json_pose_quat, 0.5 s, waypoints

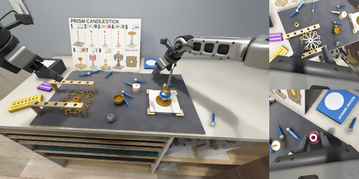R 641 -89 60, 36 35 -86, 71 -71 1, 40. L 407 295 191, 36 -22 -91, -52 -85 0, 58. Base. Head 3 44. Camera 122 5 411, 72 4 -69, 6 -100 0
{"right": {"position": [0.641, -0.089, 0.060], "rotation": [0.096, -0.892, -0.369, -0.241], "gripper": 0.040}, "left": {"position": [0.407, 0.295, 0.191], "rotation": [0.060, 0.940, -0.263, 0.209], "gripper": 0.058}, "base": [0.000, 0.000, 0.000], "head": [0.058, 0.766]}

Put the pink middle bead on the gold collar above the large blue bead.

{"right": {"position": [0.519, -0.102, 0.221], "rotation": [0.120, -0.854, -0.452, -0.228], "gripper": 0.030}, "left": {"position": [0.406, 0.294, 0.191]}}
